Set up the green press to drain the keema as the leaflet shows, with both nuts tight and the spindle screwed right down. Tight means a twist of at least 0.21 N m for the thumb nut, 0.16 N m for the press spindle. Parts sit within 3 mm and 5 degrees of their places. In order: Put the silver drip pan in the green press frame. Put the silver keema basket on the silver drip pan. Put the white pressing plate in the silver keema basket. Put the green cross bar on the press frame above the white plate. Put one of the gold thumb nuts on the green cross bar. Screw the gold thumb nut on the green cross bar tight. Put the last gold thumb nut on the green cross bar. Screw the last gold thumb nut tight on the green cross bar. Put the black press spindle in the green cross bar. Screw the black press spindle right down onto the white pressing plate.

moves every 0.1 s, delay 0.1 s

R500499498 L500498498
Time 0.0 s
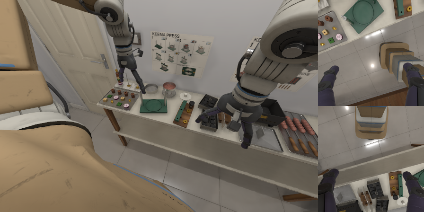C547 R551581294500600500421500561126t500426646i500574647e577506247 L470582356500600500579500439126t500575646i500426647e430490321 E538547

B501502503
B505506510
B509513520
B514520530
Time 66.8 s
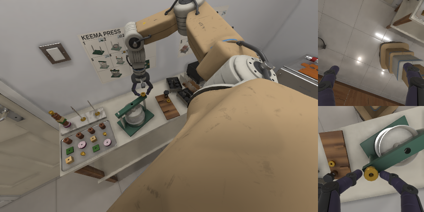C552 R479619363500600500409500458034t500474646i500525646e527525358 L375580188500600500556500583126t500575646i500426647e412488150 E444552

R501498499500441500500
R501498500500442500500e496500499
R501499499500441500500
R501499499500441500500
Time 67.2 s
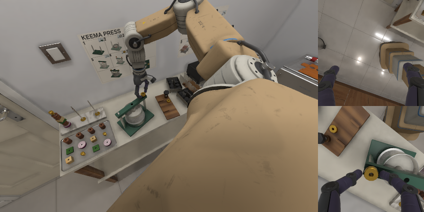C552 R479619364500600500472500404034t500474646i500525646e527524358 L375580188500600500556500583126t500575646i500426647e412488150 E444552

R501498499500443500500e497503500
R501498499500443500500
R501499499500442500500
R501499499500441500500e498502500
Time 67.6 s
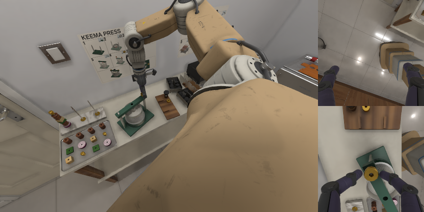C552 R479619363500600500552500415034t500474646i500525646e527524358 L375580188500600500556500583126t500575646i500426647e412488150 E444552

R501499499500441500500
R502499499500443500500
R501498499500441500500e496499499
R501498499500442500500
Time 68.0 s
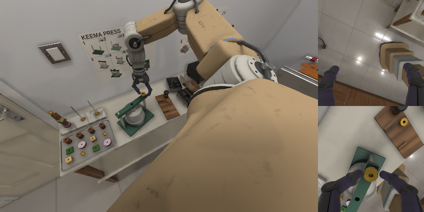C552 R479619363500600500599500483034t500474646i500525646e527524358 L375580188500600500556500583126t500575646i500426647e412488150 E444552

R501499500500442500500e498502500
R501499499500442500500
R501499499499442500500
R501498499499443500500e498502500
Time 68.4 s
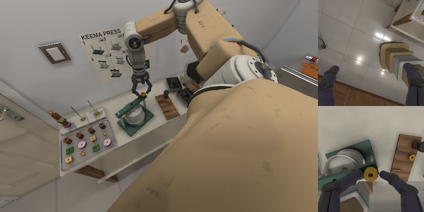C552 R479619363501600500578500562034t500474646i500525646e527524357 L375580188500600500556500583126t500575646i500426647e412488150 E444552

R501498500500445500500
R501499499500465500500
R501499499500487500500
hold
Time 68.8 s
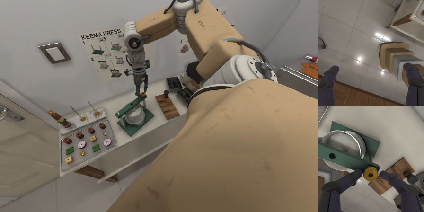C552 R479619363501600500537500593034t500474646i500525646e527524357 L375580188500600500556500583126t500575646i500426647e412488150 E444552

hold
Rt500506500i500496501
hold
Rt500506499i500496500
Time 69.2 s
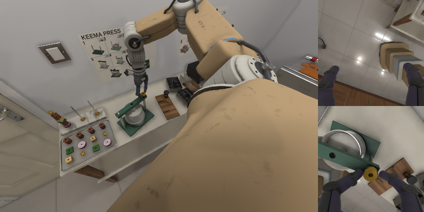C552 R479619364501600500537500593028t500478647i500523647e527524357 L375580188500600500556500583126t500575646i500426647e412488150 E444552

Rt500501500i500494500
Rt500506498i500492497
Rt500514495i500481493
Rt500522490i500472486
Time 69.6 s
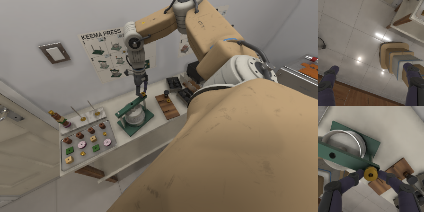C552 R479619364501600500537500593023t500479646i500519646e527524358 L375580188500600500556500583126t500575646i500426647e412488150 E444552

R501498499t500523490i500471486
R501498499500503501500t500523490i500471486
R501498499500523501500
R501498500500545500500i500470486
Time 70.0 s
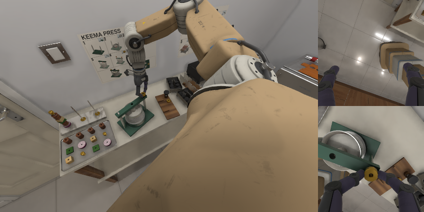C552 R479619363500600500548500587021t500481646i500519646e528525358 L375580188500600500556500583126t500575646i500426647e412488150 E444552

R501498500500556500500
R501498499501558500500
R501498499501558500500
R501498500500559500500
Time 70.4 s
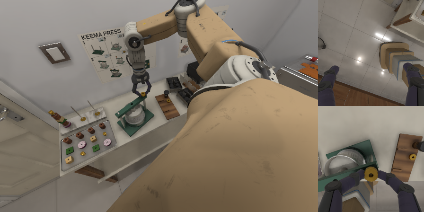C552 R479619363500600500597500524021t500481646i500519646e528528358 L375580188500600500556500583126t500575646i500426647e412488150 E444552

R501498500500558500500e497504500
R501498499500558500500e496498499
R501498499500558500500
R501498499501558500500e498501500
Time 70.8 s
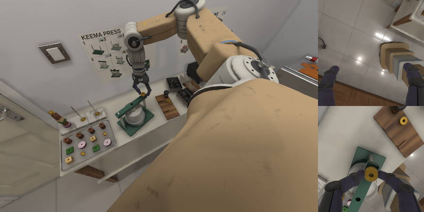C552 R479619363500600500582500443021t500481646i500519646e528529359 L375580188500600500556500583126t500575646i500426647e412488150 E444552

R501498499501558500500e496498499
R501498499500558500500
R501498499500557500500e498502500
R501498499500559500500e496499499
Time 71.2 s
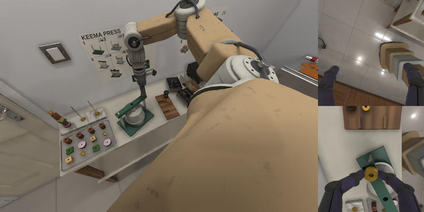C552 R479619363500600500511500401021t500481646i500519646e528529359 L375580188500600500556500583126t500575646i500426647e412488150 E444552

R501498499500558500500
R501498499500558500500e499500500
R501498499501559500500e496498499
R501498499501559500500
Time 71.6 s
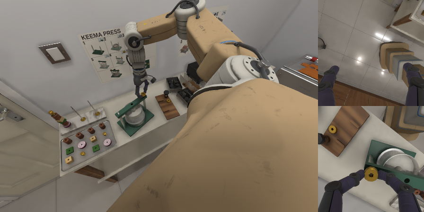C552 R479619363500600500434500425021t500481646i500519646e528529358 L375580188500600500556500583126t500575646i500426647e412488150 E444552

R501498499500559500500e498503500
R501498499500557500500e496498499
R501498499500559500500
R501498499501559500500e498502500
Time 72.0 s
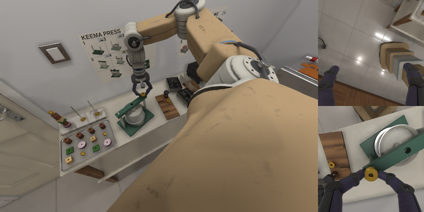C552 R479619363500600500400500500021t500481646i500519646e528529359 L375580188500600500556500583126t500575646i500426647e412488150 E444552

R501498500500558500500e497498499
R501498500500557500500
R501498499500559500500e499500500
R501498499501554500500t500517493i500477490
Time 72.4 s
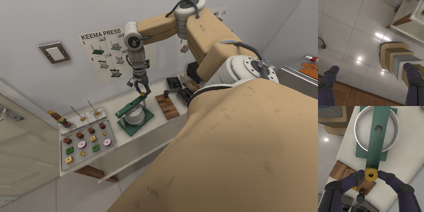C552 R479619363500600500433500575021t500481646i500519646e528529359 L375580188500600500556500583126t500575646i500426647e412488150 E444552

R501498500501535500500t500506498i500492497
R501498500500514500500t500499500i500501500
Rt500497500i500503500
Rt500496500i500505500
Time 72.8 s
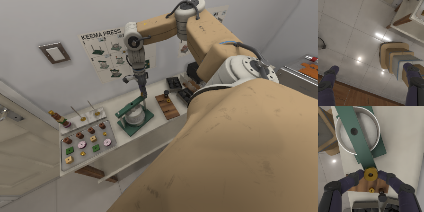C552 R479619364500600500460500592026t500478646i500521646e528530359 L375580188500600500556500583126t500575646i500426647e412488150 E444552

Rt500496500i500505500
hold
hold
R501499498500496500500
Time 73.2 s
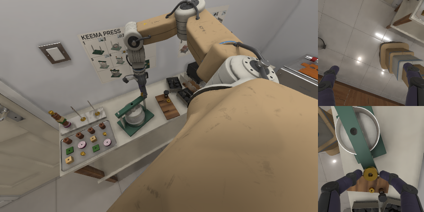C552 R479619364500600500460500592034t500474646i500525646e528530359 L375580188500600500556500583126t500575646i500426647e412488150 E444552

R501499499500476500500
R501499499500455500500
R501498499500445500500
R501498499500442500500e495492498
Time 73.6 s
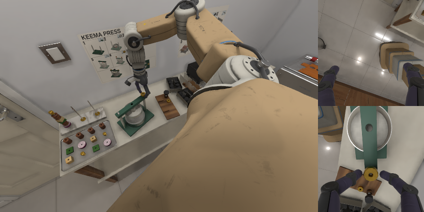C552 R479619363501600500419500558035t500474646i500525646e528529359 L375580188500600500556500583126t500575646i500426647e412488150 E444552

R501498499500442500500
R501498499499441500500
R501499499499442500500
R500499499500442500500e495493498
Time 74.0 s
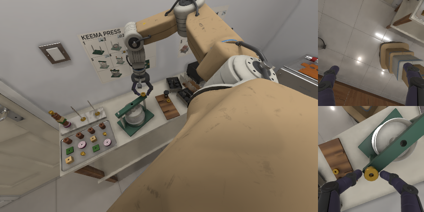C552 R479619363500600500403500477035t500474646i500525646e528526358 L375580188500600500556500583126t500575646i500426647e412488150 E444552

R501499499500442500500
R501498499500442500500e497498499
R501498499500443500500
R501499499500443500500e498502500
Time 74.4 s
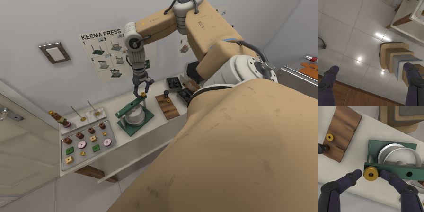C552 R479619363500600500452500413035t500474646i500525646e527525358 L375580188500600500556500583126t500575646i500426647e412488150 E444552

R501499499500441500500
R502499500500441500500
R501498500500442500500e498502500
R501498499500442500500
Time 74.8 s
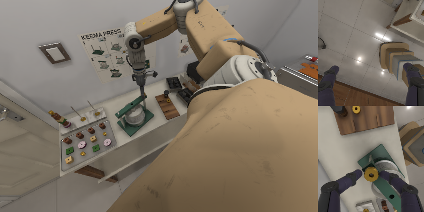C552 R479619364500600500535500406035t500474646i500525646e527525358 L375580188500600500556500583126t500575646i500426647e412488150 E444552

R501499499500443500500
R501499499500443500500e496499499
R501499499500442500500
R501499499500442500500e498503500
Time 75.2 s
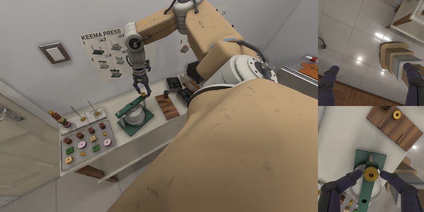C552 R479619364500600500593500462035t500474646i500525646e527524358 L375580188500600500556500583126t500575646i500426647e412488150 E444552

R501498499500441500500
R501499499499441500500
R501498499499442500500e498502500
R501498499500443500500
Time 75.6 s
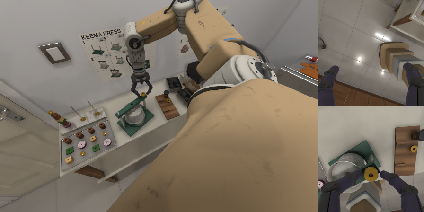C552 R479619363500600500589500545035t500474646i500526646e527524358 L375580188500600500556500583126t500575646i500426647e412488150 E444552

R501499499500442500500e498501500
R501499499500446500500
R501499499500466500500
R501498499500486500500
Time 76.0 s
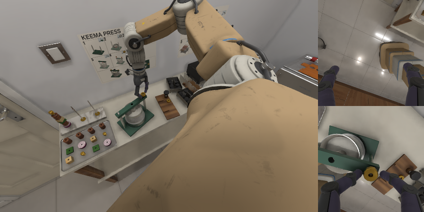C552 R479619363501600500538500592035t500474646i500526646e527524357 L375580188500600500556500583126t500575646i500426647e412488150 E444552

hold
hold
R501499500t500505500i500495500
hold
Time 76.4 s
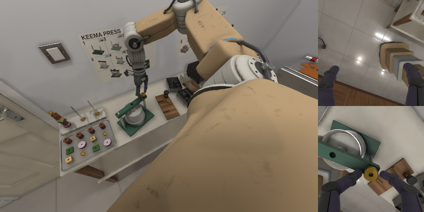C552 R479619364501600500536500593033t500475646i500525646e527524357 L375580188500600500556500583126t500575646i500426647e412488150 E444552

Rt500506500
Rt500501500i500495500
Rt500503499i500497499
Rt500511496i500486495
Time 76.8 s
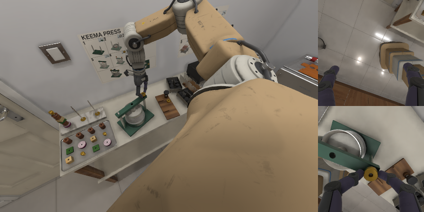C552 R479619364501600500536500593025t500478646i500520647e527524358 L375580188500600500556500583126t500575646i500426647e412488150 E444552

Rt500519492i500476489
Rt500522490i500471486
R501498499500504501500
R501498499500524501500t500522491i500471487
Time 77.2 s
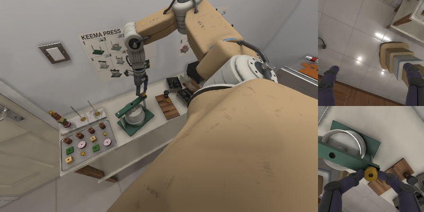C552 R479619363500600500538500592021t500480645i500519646e527524358 L375580188500600500556500583126t500575646i500426647e412488150 E444552

R501498499500545500500
R501498499500556500500t500521491i500471486
R501498500501558500500
R501498500501558500500
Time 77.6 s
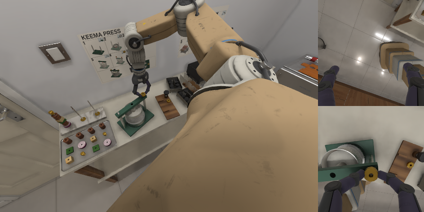C552 R479619363500600500590500544021t500481645i500519646e528527358 L375580188500600500556500583126t500575646i500426647e412488150 E444552

R501498499500559500500
R501498499500559500500
R501498499500559500500e496499499
R501498499500559500500
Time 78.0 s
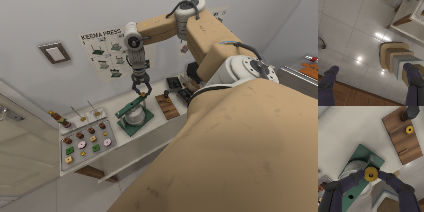C552 R479619363500600500592500462021t500481645i500519646e528529358 L375580188500600500556500583126t500575646i500426647e412488150 E444552

R501498499501559500500
R501498499501559500500e496498499
R501498499500558500500
R501498499500558500500
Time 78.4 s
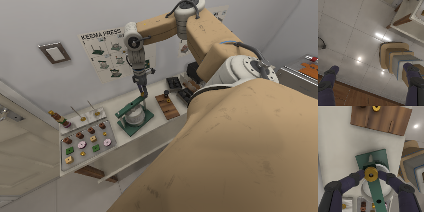C552 R479620363500600500532500405021t500481645i500519646e528529359 L375580188500600500556500583126t500575646i500426647e412488150 E444552

R501498499500558500500e496499499
R501498499500559500500
R501498499501557500500e499499500
R501498500501558500500e496498499
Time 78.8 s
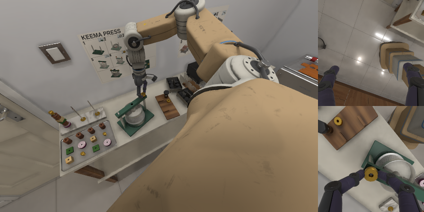C552 R479620363500600500451500413021t500481645i500519646e528529359 L375580188500600500556500583126t500575646i500426647e412488150 E444552

R501498500500558500500
R501498499500559500500e498502500
R501498499500558500500e496500499
R501498500501559500500
